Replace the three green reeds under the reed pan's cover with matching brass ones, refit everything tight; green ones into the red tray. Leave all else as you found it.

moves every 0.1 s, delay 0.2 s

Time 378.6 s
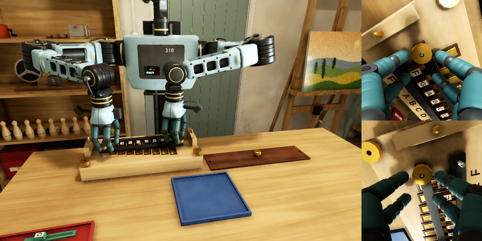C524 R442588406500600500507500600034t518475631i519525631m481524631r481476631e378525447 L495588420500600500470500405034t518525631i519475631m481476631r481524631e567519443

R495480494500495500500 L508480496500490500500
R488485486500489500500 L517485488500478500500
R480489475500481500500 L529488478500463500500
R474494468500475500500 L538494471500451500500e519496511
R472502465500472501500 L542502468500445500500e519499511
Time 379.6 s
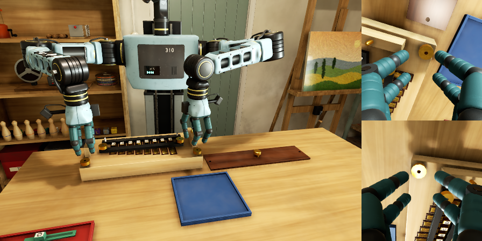C524 R430583391500600500466500594033t518475631i519525631m481525631r481476631e378524447 L513583406499600501549501413034t518525631i519475631m481476631r481524631e576516449

hold
hold
hold
R500505500t501506500i500490500m500495500r500505500 L500506502t500495500i500506500m500505500r500495500
R499511500 L500512502
R499519500t500506500i500495500m500495500r500505500 L500520502t500495500i500506500m500505500r500495500
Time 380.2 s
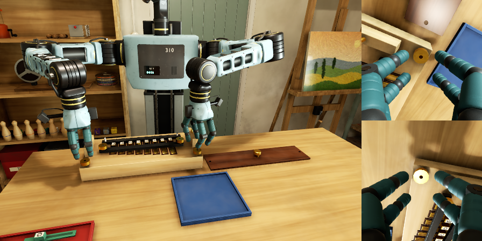C524 R429584390500600500462500593033t518475631i519525631m481525631r481476631e378525447 L514584406500600500556500417034t518525631i519475631m481476631r481524631e576517449

R499523500t500506500i500496500m500495500r500505500 L501524502t500495500i500506500m500505500r500495500
R500521500t500504500i500498500m500495500r500505500 L501521502t500495500m500505500r500495500
R500515500t500504498i500494498m500495498r500506498 L500514502t500495498i500507497m500506498r500493498
Rt500510496i500485495m500486495r500515495 L500507502t500487495i500520491m500519492r500481492
Rt500499500i500501500m500499500r500501500 Lt500496499i500506498m500506498r500494498
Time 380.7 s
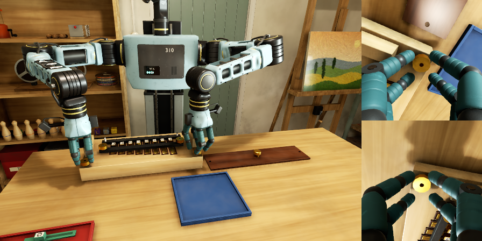C524 R429591389500600500462500593015t519484631i519516631m481517631r481483631e378528447 L514591406500600500556500417018t518517631i519483631m481483631r481517631e576520448

Rt500497502i500504502 Lt500493498i500511496m500511496r500489496
Ri500508503m500505503r500493503 Lt500507503i500489504m500491504r500509504
Ri500504501r500496501 Lt500508503i500487505m500489505r500511504
Rm500501501 L501500500t500507502i500485505m500491504r500512504
Lt500502500i500490503m500496501r500505501
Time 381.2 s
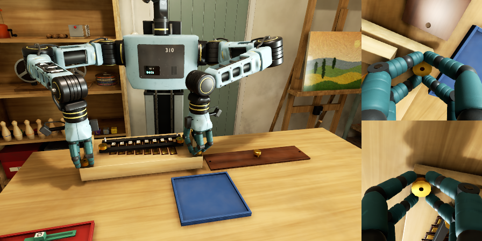C524 R429593389500600500462500593012t519485631i519514631m481514631r481486631e378529447 L514593406500600500556500417000t518510629i519494628m481492628r481508628e576521448

Rt500506500i500495500m500494500r500505500 Lt500495500i500502501m500506500r500495500
R500500502r500505500 L499501503500500500500t500495500i500505500
Rt500506499i500495500m500494499r500505500 Lt500495500i500506500r500494500
Rt500506499i500495500m500494499r500505500 Lt500495500i500506500m500506500r500494500
Rt500506500i500495500m500494500r500505500 Lt500495500i500505500m500506500r500494500
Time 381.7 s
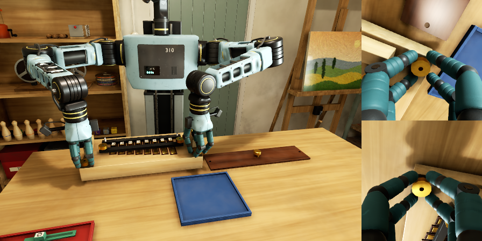C524 R429593389500600500462500593007t519489632i519512631m481512632r481487631e378529447 L514593406500600500556500417009t518513631i519488631m481488632r481514631e576521448

Ri500495500r500505500 Lt500495500i500505500r500494500
Rt500501499i500498499m500498499r500502499 Lt500497499i500506498m500506498r500494498
Rt500506496i500490495m500490494r500510495 Lt500490495i500516492m500516492r500484492
Rt500512492i500481489m500481488r500519489 Lt500484492i500525486m500525486r500476486
Rt500517491i500475485m500475485r500525485 Lt500484491i500525484m500525484r500476485
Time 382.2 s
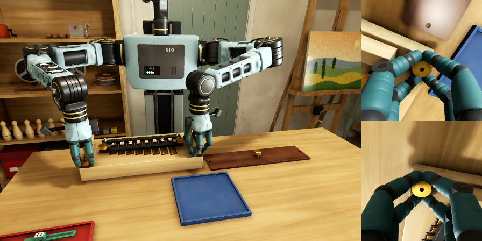C524 R429593390500600500462500593000t519494632i519508632m481507632r481492632e378529447 L514593406500600500556500417000t519507632i519493632m481493632r481508632e576521448

R500497501i500478487m500478487r500522487 L501497501i500522486
R500494501t499513494m500480488e501495499 L501494501e500501500
R500489501 L500489501e500494501
R500484501 L500484501
R501480503500498500500 L500480502500497500500
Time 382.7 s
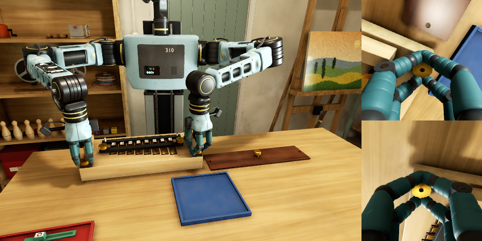C524 R429593389500600500462500593000t520498629i519504630m481502629r481496630e378529447 L514593406500600500556500417000t520503629i519497630m481498630r481504630e576521448

R501478505500495500500 L499479504500493500500i500523485
R503480514500490500500r500522487 L494480511500484500500
R506482527500484500500 L486482523500475500500t499487493
R508486541500479500500 L478486535500468500500
R510491552500476500500t499512493 L472491546500465500500
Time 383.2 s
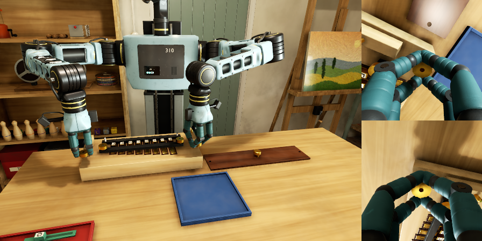C524 R429586391500600500458500591000t520499629i519505630m481502629r481495630e377525448 L514586407500600500562500421000t520503629i519497631m481498630r481504630e577517449

R511496558500476500500e481497519 L469496550500464500500
R512500559501476501500 L469500551501463500500
R510504551501478500500 L473503544501466500500
R508507538501482500500 L480507533501473501500
R505507524501488500500 L488507520501482501500
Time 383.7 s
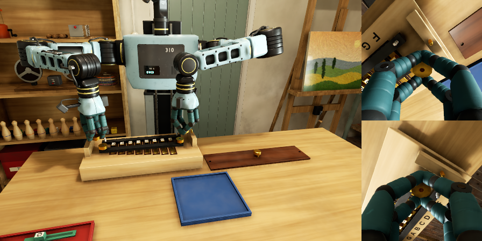C524 R433582410500600499432501573000t520499629i519505630m481502629r481495630e370524455 L503582424500600499591499459000t520503629i519497631m481498630r481504630e574513448

R503505512501493500500 L495505510501490501500
R502502505
hold
hold
Ri500477486
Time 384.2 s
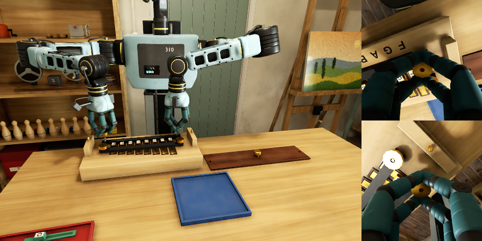C524 R434585420500600500420500560000t520499629i519505630m481502629r481495630e368525457 L497585432500600500599500484000t520503629i519497631m481498630r481504630e570512446

L500500501
R500502501 L500503501
R500505501 L500505501m500522486
R500508501 L501508500
R501508501 L501508500
R501508501 L501508501
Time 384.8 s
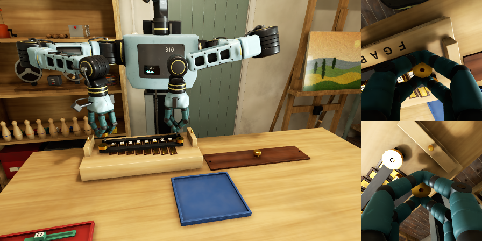C524 R434585420500600500420500560000t520499629i519505630m481502629r481495630e368525457 L497585432500600500599501484000t520503629i519497631m481498630r481504630e570513446

R501507501 L500507501
R500507501 L500506501
R500505501500504500500 L501505501499504500500
R500503501500525500500 L501503501499525500500
R500501500500549500500e501499499 L501502501500549500500e499501500
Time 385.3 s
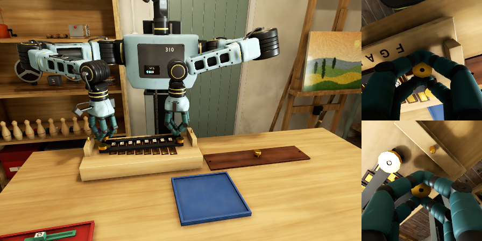C524 R434589420500600500420500560000t520499629i519505630m481501629r481495630e368527457 L497589432500600500599500484000t520503629i519497631m481498630r481504630e570514446

R500500500500568500500 L501500501500567500500
R500500500500576500500 L501500501500575500500
R500500500500578500500 L500500500499578500500
R500500500500579500500e500499500 L500500500499579500500
R500500500500579500500 L500499500499579500500
